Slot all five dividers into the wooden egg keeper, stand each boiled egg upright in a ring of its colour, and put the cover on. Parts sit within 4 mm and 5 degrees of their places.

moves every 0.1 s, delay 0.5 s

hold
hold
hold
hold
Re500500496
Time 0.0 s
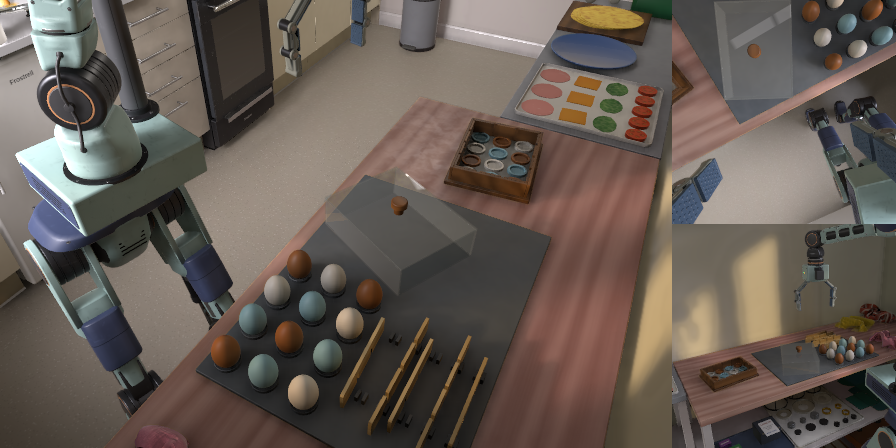C541 R497593458500600500433500426138e409517455

hold
hold
Re500500496
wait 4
B501504503
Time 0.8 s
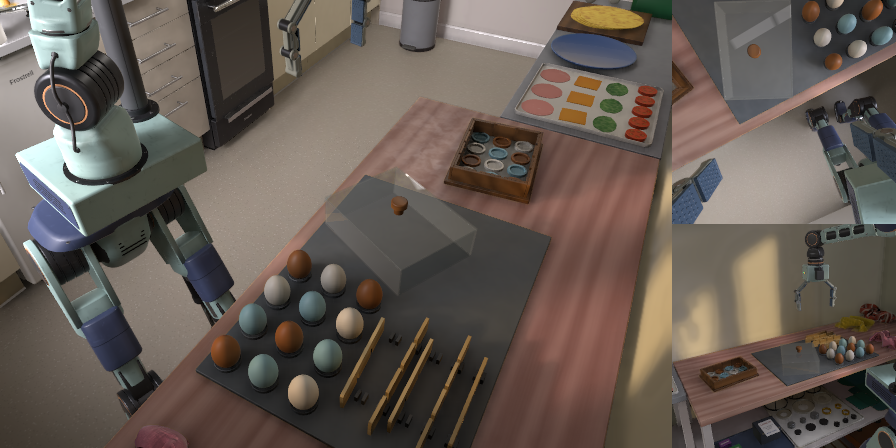C541 R497593458500600501433500426138e409517454

B503510509
B505516515
B506522521
B507527525
B508531529
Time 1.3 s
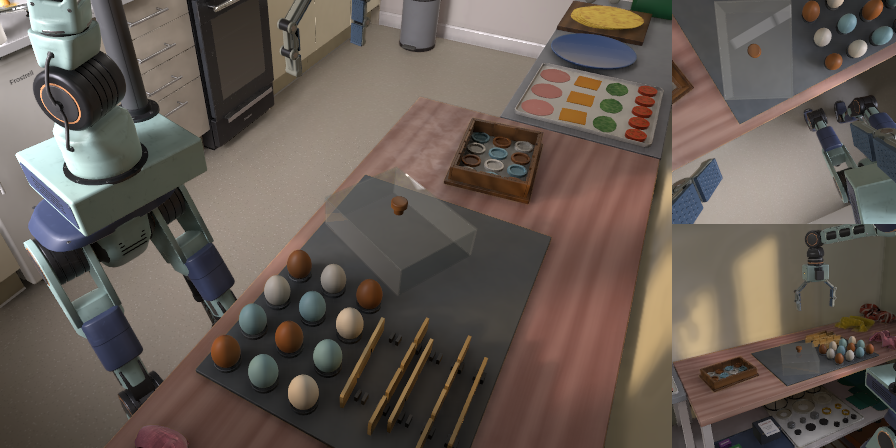C541 R497593458500600501433500426138e410517454

B508534531
B509535532
B509533530
B508530528
B507527526
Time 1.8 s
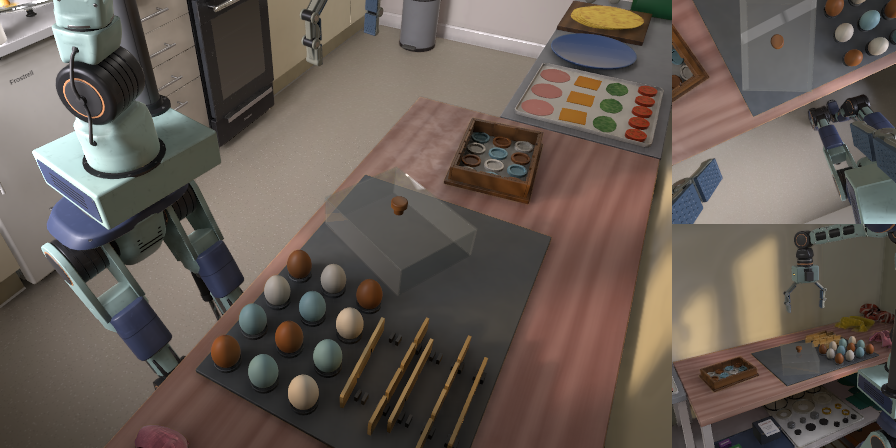C541 R507593472500600501439501421138e421516463

B506522521
B504517515
B502510509
hold
hold
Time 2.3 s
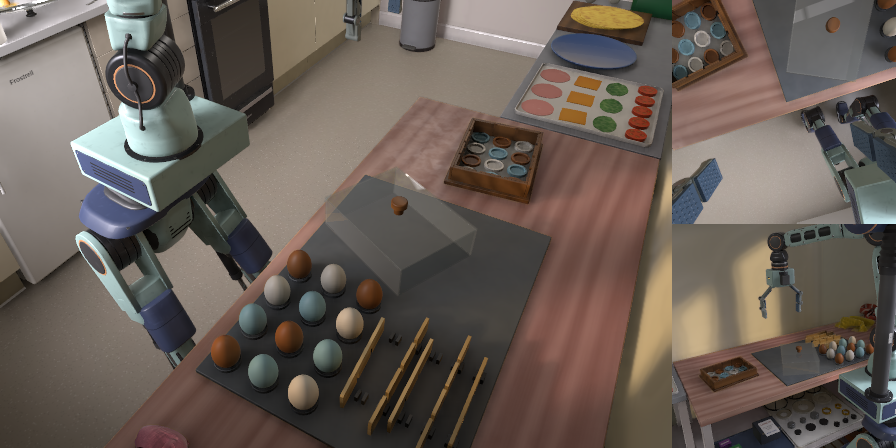C541 R519593494500600500447500415138e433517474

hold
hold
hold
hold
hold
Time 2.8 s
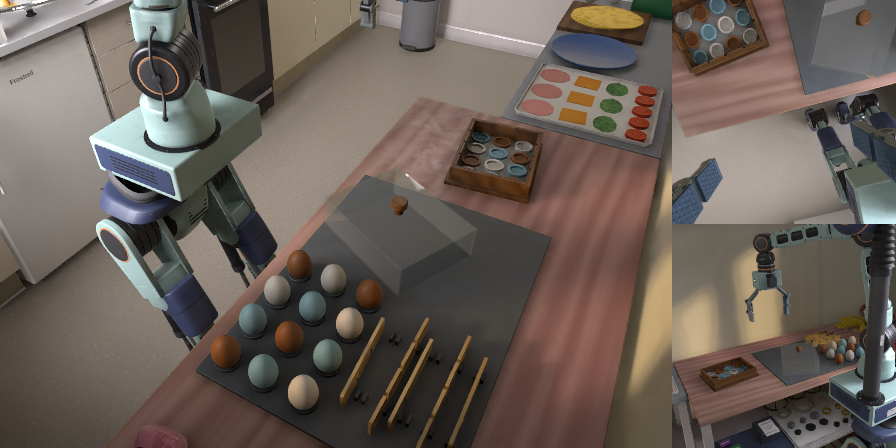C541 R524593506500600500452500412138e439517481

R501500499500499500500
R505501496500498500500
R509501491501496500500
R514502487501494500500
R517503482501493500500
R521504477502491500500
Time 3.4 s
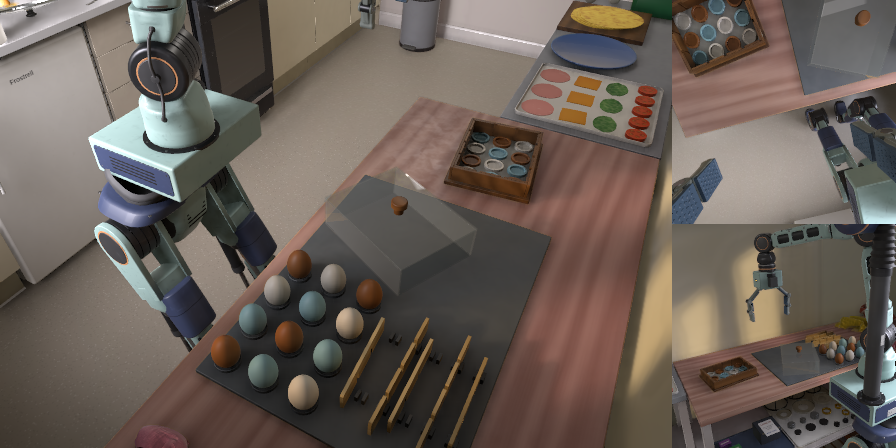C541 R524593505500600501452500412138e439517481

R524505471502489499500
R526507465501487499500
R527508460501486499500
R529510454502485498500
R527512448501484498500
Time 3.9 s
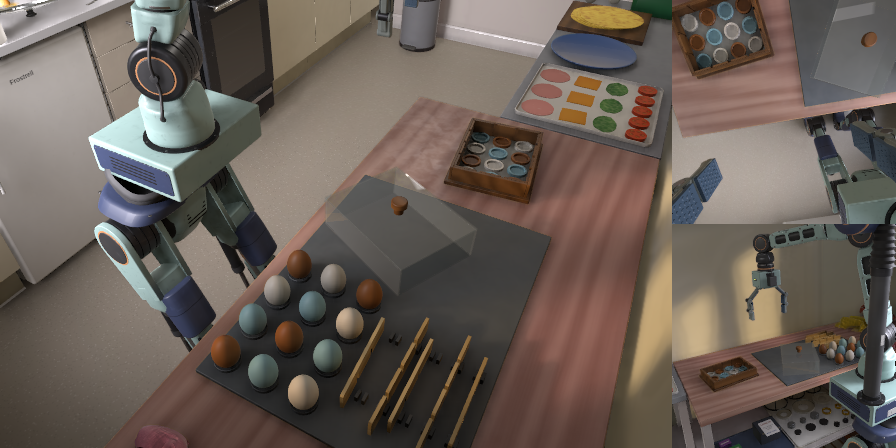C541 R531594499499600502462502408138e444517480

R525514442500482498500
R523516437500481497500
R519518432500481497500e522515476
R515520429500481497500e521517475
R511522427499480497500e519518472
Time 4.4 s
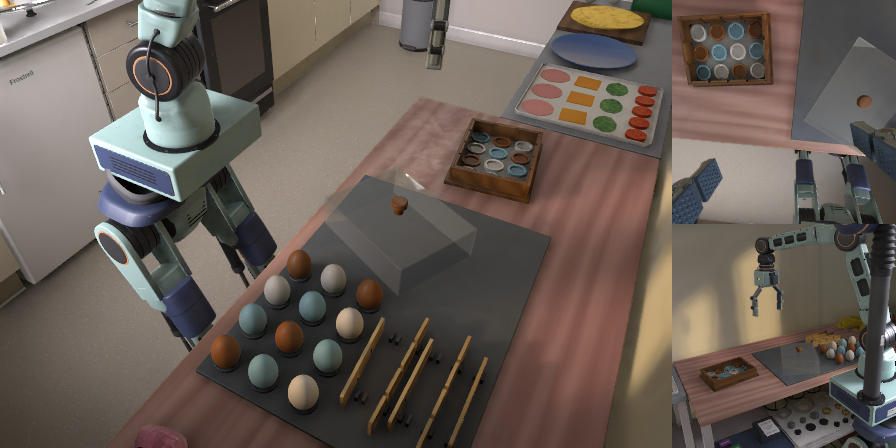C541 R546599477500600506487506401138e456521473

R505523425498480498500e516519471
R499524425497480498500e513520470
R494525427497481498500e510521470
R489525428497481499500e507521470
R485525432497481499500e505520471
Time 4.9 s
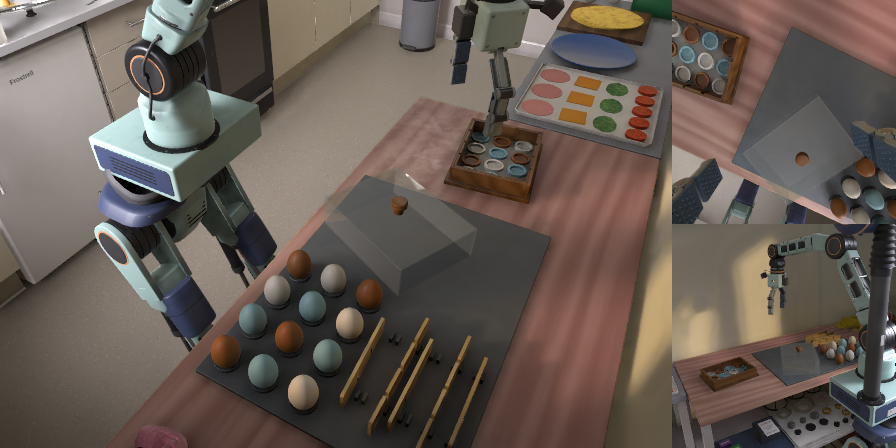C541 R557610436502600507528507404138e472532457

R482524436497482499500e502519473
R480523441497483500500e501520474
R479522447497485500500e499518476
R479520454498486500500e498517479
R479517460498488501500e498515482
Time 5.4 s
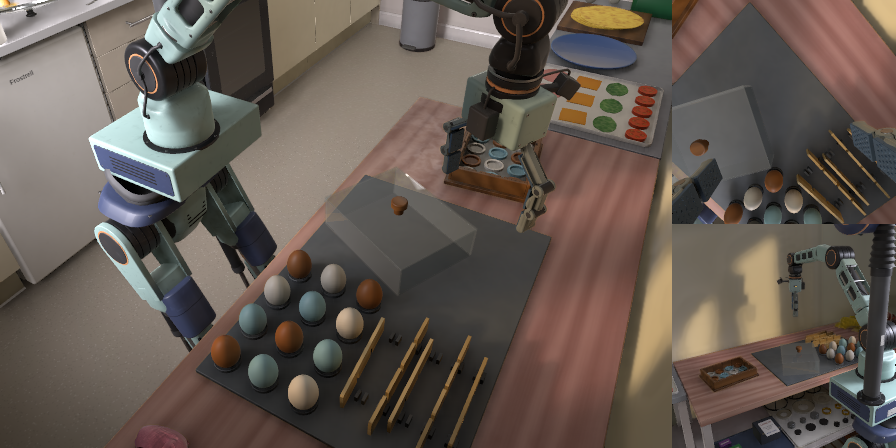C541 R555622400502600505558503418138e477542443

R481515466498490501500e497512485
R484513473498491500500e497509488
R487510480499493500500
R491506486499496501500
R495504493499498501500
